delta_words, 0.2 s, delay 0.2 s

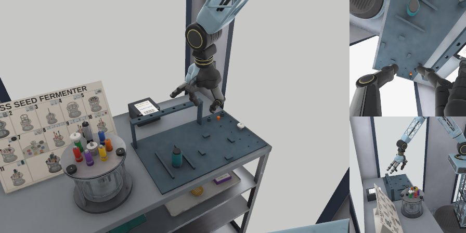R 105 477 749, 8 98 15, -78 -3 62, 46, tips 0 -36 176, 30 124 157, 0 33 178, -30 125 157. Camera 690, -1 58 82, 100 1 0

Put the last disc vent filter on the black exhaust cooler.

R right 91 down 27 away 45 tipaway 2 cw 3 tipright 2 open 1t500500500r500501500
